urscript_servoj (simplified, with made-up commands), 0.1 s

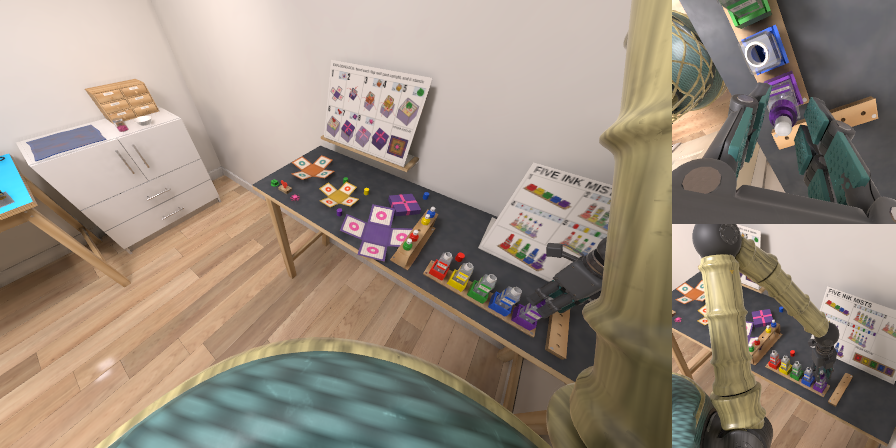R joints 144 -12 -40 137 61 -36 69, 457 -428 112, 1 0 -100, 43 -90 0, 36. Torso joints 594. Camera 130 16 623, 67 14 -73, 21 -98 0
servoj([2.5134, -0.2142, -0.7038, 2.3901, 1.0626, -0.6295, 1.2102])
rq_move(174)
set_torso([0.594])

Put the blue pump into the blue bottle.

servoj([2.5616, -0.2378, -0.7153, 2.3840, 0.9768, -0.6646, 1.2772])
